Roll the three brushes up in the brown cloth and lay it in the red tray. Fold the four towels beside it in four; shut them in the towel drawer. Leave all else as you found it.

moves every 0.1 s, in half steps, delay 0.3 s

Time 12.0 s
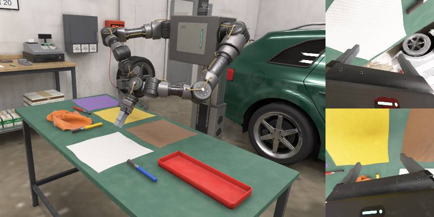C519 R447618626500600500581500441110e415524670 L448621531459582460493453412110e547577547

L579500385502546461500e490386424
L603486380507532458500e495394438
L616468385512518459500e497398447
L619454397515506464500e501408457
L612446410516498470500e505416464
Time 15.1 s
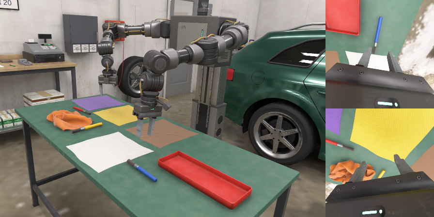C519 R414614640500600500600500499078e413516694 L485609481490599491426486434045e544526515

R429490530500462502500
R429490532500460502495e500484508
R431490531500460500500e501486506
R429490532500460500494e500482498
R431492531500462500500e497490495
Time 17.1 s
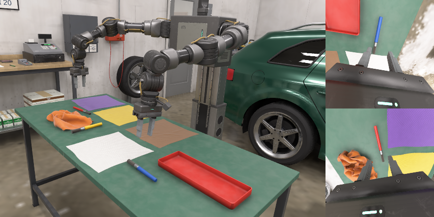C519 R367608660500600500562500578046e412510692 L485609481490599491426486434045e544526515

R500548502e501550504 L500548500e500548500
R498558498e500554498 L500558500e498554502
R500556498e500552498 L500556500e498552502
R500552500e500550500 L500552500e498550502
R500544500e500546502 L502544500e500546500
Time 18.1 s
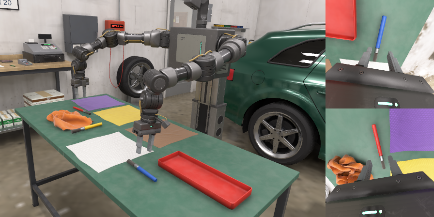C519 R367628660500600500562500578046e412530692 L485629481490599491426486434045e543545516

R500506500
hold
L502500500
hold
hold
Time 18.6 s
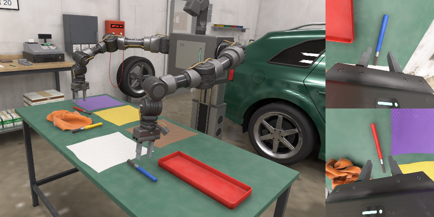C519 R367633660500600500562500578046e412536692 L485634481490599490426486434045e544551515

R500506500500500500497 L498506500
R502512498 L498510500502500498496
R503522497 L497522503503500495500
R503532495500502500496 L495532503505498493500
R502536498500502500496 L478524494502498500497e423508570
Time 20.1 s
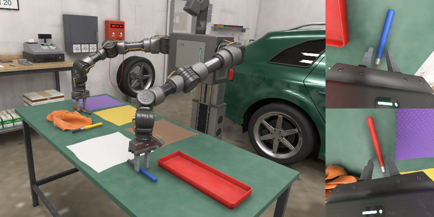C519 R367648659500600500563500577038e413545687 L483647482497600497426495433038e528560532

R500502502 L500500500
R500502502500500500496 L500500500500500500496
hold
hold
L500500500500500502496
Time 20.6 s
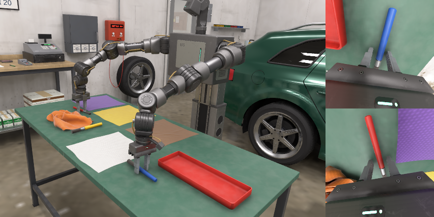C519 R368650659500600500563501577038e413547687 L483650482497600496426495433038e529558530

hold
L500498500500500500496
R500500500500500500496
L500500500500500500496
R500500500500500500496
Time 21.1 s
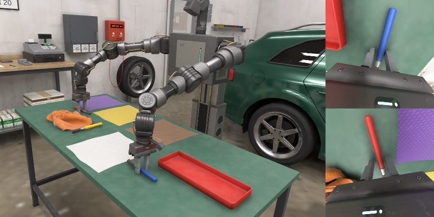C519 R368650659500600500563501577034e413547687 L483650482496600497426495433026e529559530

L502500500500500500496
R500498500500500500496
L500498500500500500496
R500500500500500500496
hold
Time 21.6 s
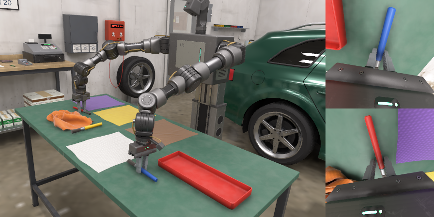C519 R368650659500600500563501577022e413547687 L483650482496600497426495433019e529559530

R502500500500500500496
hold
R500498500500500500496
hold
hold
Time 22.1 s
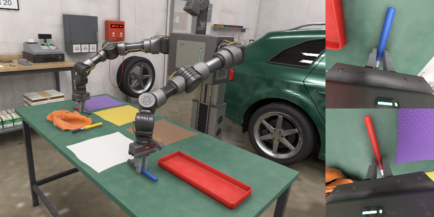C519 R368650659500600500563500577016e413547687 L483650482496600497426495433018e529559530

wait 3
R502492500 L500498500
R503480497 L500494500
R507460496 L500488500e497498503
R512446491 L502482500e497488497
R536450476500502500500 L502476500e498480492
R561462460 L502468500e504464483
R579478450500504500500 L502464502
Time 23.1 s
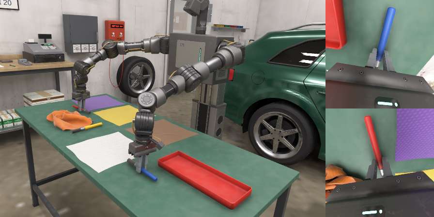C519 R368647659500600500563500577016e413544689 L483649482496600497426495433018e529558530

R585488449 L504460501
R589494446500504498500 L508462507
R589494446 L513466512502498498500
R589496448500502498500e498494480 L520474518
R589496448500502500500 L525482523e541472461
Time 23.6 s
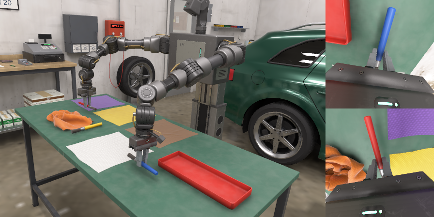C519 R382638650499600500565501576016e412538694 L483641482496600497426495433018e531550526

R589496448500504500500 L530488526502500498500e547480461
R591496448 L530490526e541482464
R591500450 L530492526
R589498450500502498500 L528492527502498500500
R589498450 L533494528
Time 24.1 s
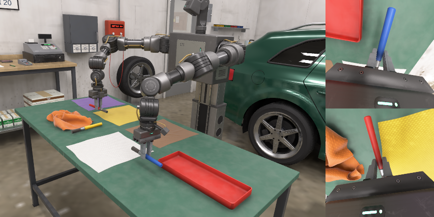C519 R403637637499600500567501574016e412537689 L488635486497600497426496433018e539541517

R589498448 L533496528
R591498448500502500500 L533496528502500500500
R591500450 L531498528
R589498450500502500500 L530498526502500498500
R589500450500502498500e522506413 L530498526
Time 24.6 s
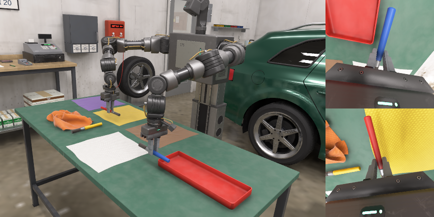C519 R427637623500600500568501573016e413540673 L496634493498600498427497432018e552537509

R589498450 L531498528
R592500452500502500500 L533498528502498500500
R592498452500504500500e535496408 L532498526
R592500452e544490402 L530498526502500500500
R590498452e549492405 L531498528
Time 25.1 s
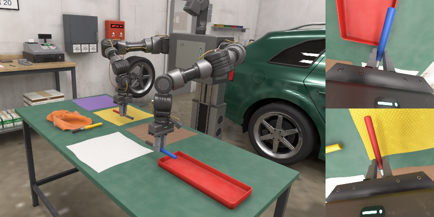C519 R447637612500600500569500572016e417542658 L502633499499600498427498432018e558537506

R590500454500502500500e554504411 L529498529
R590502454e558512416 L531500528502500498500
R592502453e562514419 L531498528
R593506455500502498500e570500417 L530498526
R593512457e576492418 L530498526
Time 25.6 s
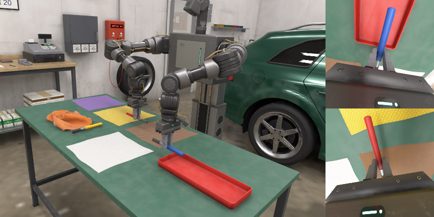C519 R469637600500600500571500570016e427541635 L510633505499600499427499432018e565536503

R592520460500502500500 L530500526
R586526461 L527500523
R564540472 L521500520502498500500
R535548482 L516498515
R513544493 L511500512
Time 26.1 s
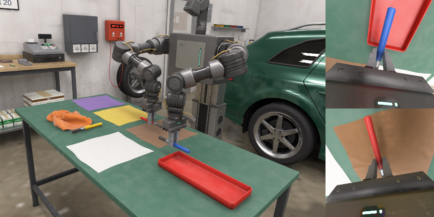C519 R493640589500600500572500569016e448544613 L518633512500600500427500432018e571536501

R502530498 L506500509
R498516500
hold
hold
R500498502500502500500
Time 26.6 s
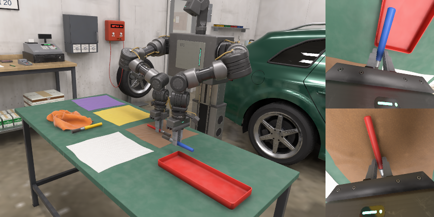C519 R500649585500600500572500569016e453551610 L521633515500600500428500431018e573536500

hold
hold
R500500500
R500500500500500500514
hold
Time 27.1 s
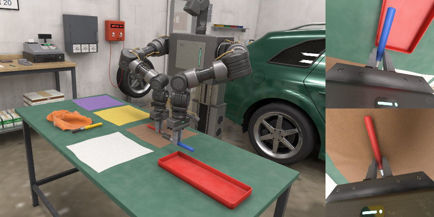C519 R500649585500600500573500568016e453552610 L521633515500600500428500431018e573536500

hold
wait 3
R500492500
R500480500500500500503
R500460500
R497446503
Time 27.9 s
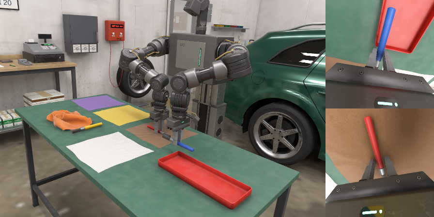C519 R500649585500600500573500568030e453552610 L521633515500600500428500431018e573536500

R489440504500510500500e486452503
R473442508500522500500e474454514
R449452511500532500500e457460530
R426464518500536500503
R408474520500536500500
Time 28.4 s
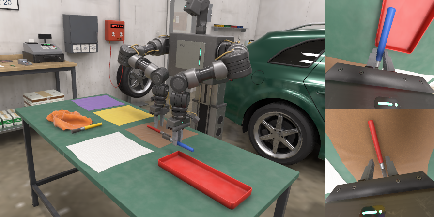C519 R499640586500600500574500567033e451544610 L521633515500600500428500431018e573536500

R400478522500534500500
R396480520500532500500
R396484520500530500500
R394486519500528500500
R394488519500528500500e454480569 L500498502
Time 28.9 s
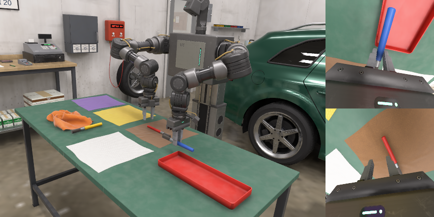C519 R482631589500600500590501544036e437537622 L521633515500600500428500431018e573536500

R395490517500528500500 L497498507
R394492513500530500503 L495500515
R393494509500532500500 L492500530
R393494505500534500500 L487500546e467498507
R402496501500536500500 L481500561
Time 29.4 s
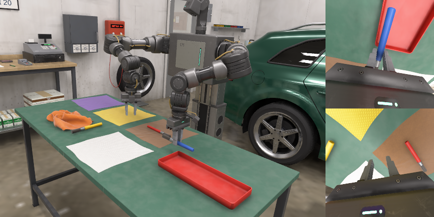C519 R456628594500600500598500521036e425533639 L521633516500600500428500431018e573536500

R409498495500538502500 L477502573
R418500491500538502500 L476504577
R422500488500538502500 L474506579
R423500486500540500500 L472506578
R425502483500540500500 L470506578
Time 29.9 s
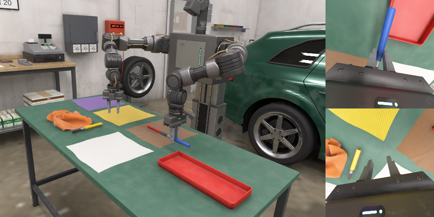C519 R432627595500600500600500492039e420533649 L518633527500600500428500431018e566537502

R427504483500538500500 L469506576
R428504481498538502500e513506473 L469506576e429510540
R432504478498540502500 L469508574
R435504475498538502500 L467508575
R444508477500534500500 L465510575e426496555
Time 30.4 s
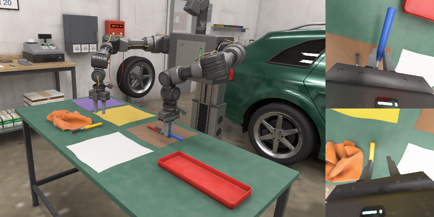C519 R411627591501600500590500457039e421535646 L510635548500600500428500431018e548541511

R457508479500526500500 L465510573e428488556
R472506484500520502500 L465512573
R481502490500512502500 L465512573
L464520571
L464526563
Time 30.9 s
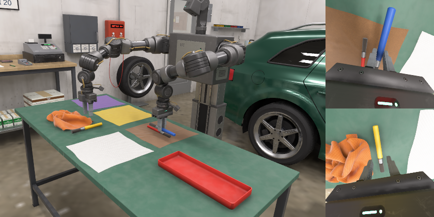C519 R398629586500600500575500434039e427539635 L502637566500600500428500431018e532541523

L476540542
L490546519
L499540504
L502526500
L502512500
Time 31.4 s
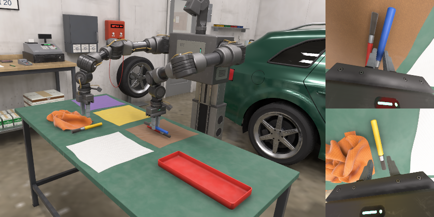C519 R396629585500600500573500431039e428540633 L494644580501600500427501431018e523548534

L500504500
hold
L500500500
hold
R500504500 L502500500498500500510
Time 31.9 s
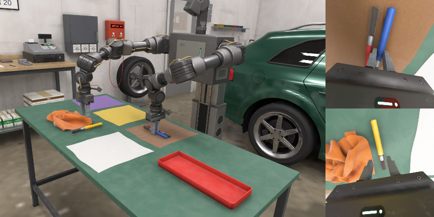C519 R396629585500600500573500431039e428540634 L494649580500600501428500431018e523551534

R500510500 L500500500498500500507
R502524502500502500500
R502538502
R502552500 L500496500
R502558500 L502488500
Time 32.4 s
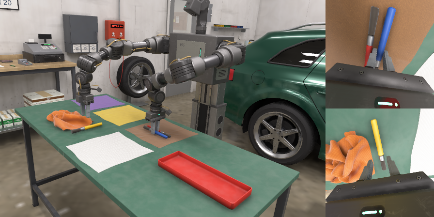C519 R396630585500600500573500431039e429541633 L494649580500600500428500431027e523551535

R502560500 L502476500
R502556500 L502462500e499468494
R500546500 L506448490500500500506e503456487
R500532500 L515440474e514446472
R500518500500500500496 L527448453500500500511
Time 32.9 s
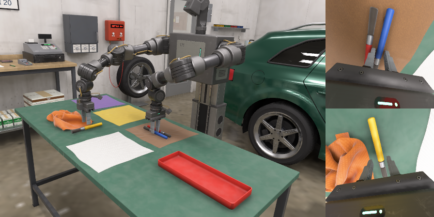C519 R397642585500600500572500431039e432549630 L495647580500600500428500431025e523550534

L536462437
R500500498 L540476428502500498504
R500500500500500500496 L541486424
L540490422500500500503
R500500500500502500496 L542492421
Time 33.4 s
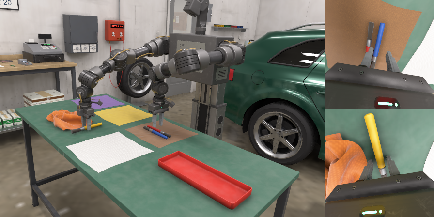C519 R397649585500600500572500431035e435555627 L500634571500600500428500431040e531538524

R500500500 L542494421
R500500500500500502496 L542496419e570484454
L540496420500500498505
R500500500498500500496 L540496422
R500500502 L538498428
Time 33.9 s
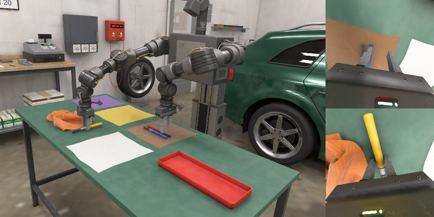C519 R397649585500600500572500430027e436556627 L509632554500600500427500431043e545536513

R500500502500500500496 L534500439500500500500
L525500454
L516500470
L506500482
L503500493
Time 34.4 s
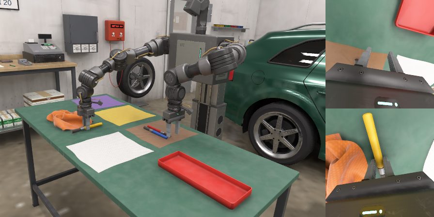C519 R397649585500600500572500430021e435555628 L518632536500600500427500431048e561534504

hold
hold
R500490500
R500476500
R500450500
